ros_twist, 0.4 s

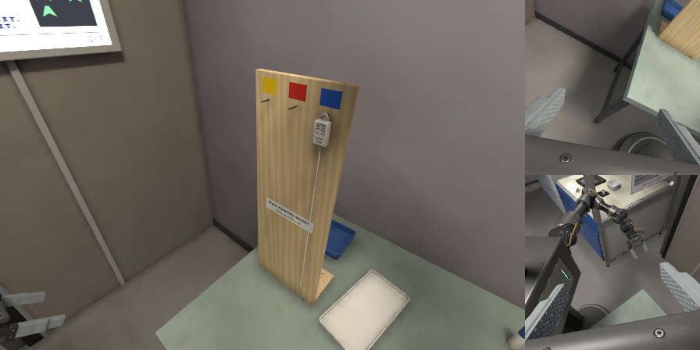R 386 -95 774, -16 82 -55, 96 26 10, 110. L 461 424 207, 51 -56 -65, -60 -78 20, 110. Camera 139 -7 726, 84 -7 -54, -9 -100 0

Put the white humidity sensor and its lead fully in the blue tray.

right_twist: {linear: {x: -0.006, y: -0.089, z: 0.000}, angular: {x: 0.00, y: 0.00, z: -0.22}}
right_gripper: {position: 0.110}
left_twist: {linear: {x: 0.113, y: -0.087, z: 0.001}, angular: {x: 0.00, y: 0.00, z: -0.22}}
left_gripper: {position: 0.110}
